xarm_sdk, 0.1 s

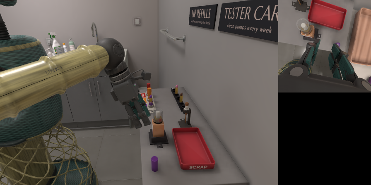R 684 -263 160, 35 1 -94, 4 -100 0, 36. Camera 734 -711 473, -11 89 -44, 99 9 -5
arm.set_servo_cartesian([684.4, -262.8, 160.0, 179.8, -20.7, 2.4])
arm.set_gripper_position(273)

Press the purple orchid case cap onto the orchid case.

arm.set_servo_cartesian([690.0, -305.4, 136.2, 179.6, -20.4, 1.1])
